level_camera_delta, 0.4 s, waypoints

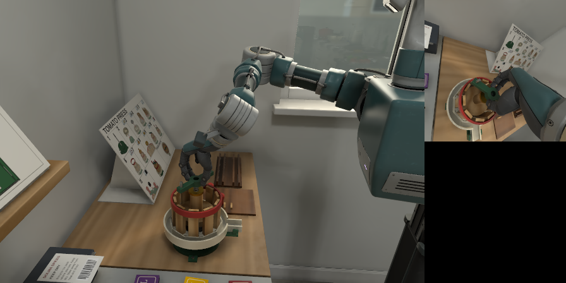R -31 406 661, 1 100 3, -78 -1 62, 31, tips 18 24 124, 25 70 125, 6 70 126, -10 43 56, -22 41 51. Base. Camera 609, 1 42 91, 100 -2 0

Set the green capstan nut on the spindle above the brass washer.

R499485500500499500517t498490500i500509500m500508500r500499505l501498505 B500500500
